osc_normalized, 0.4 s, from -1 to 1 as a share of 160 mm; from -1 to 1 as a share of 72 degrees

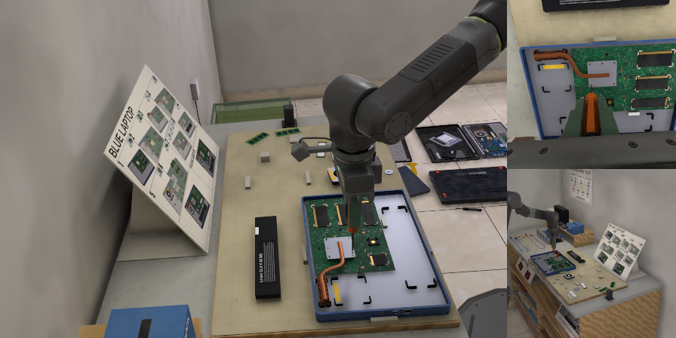R 436 448 136, 0 -1 -100, 48 -88 0, 17. Base. Camera 226 1138 724, 42 -72 -55, -89 -44 -10

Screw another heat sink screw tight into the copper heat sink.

[-0.002, 0.001, -0.029, 0.000, 0.000, 0.000, 1.00, 0.000, 0.000, 0.000]
